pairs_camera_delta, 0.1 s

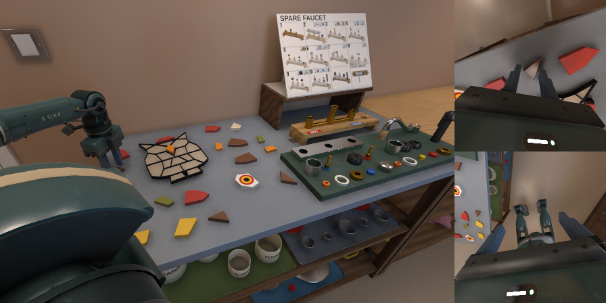R 259 9 134, 0 82 57, 71 40 -58, 110. L -353 47 656, 1 82 57, 21 -56 80, 37. Base. Head 45 34. Camera 435, 0 -82 -57

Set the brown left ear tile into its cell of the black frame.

R: position x=+0 y=+0 z=+0 | L: position x=+0 y=+3 z=+3 rotation rx=+0.1 ry=+0.0 rz=+0.0 | base forward=+0 left=+0 turn_left=+0.0
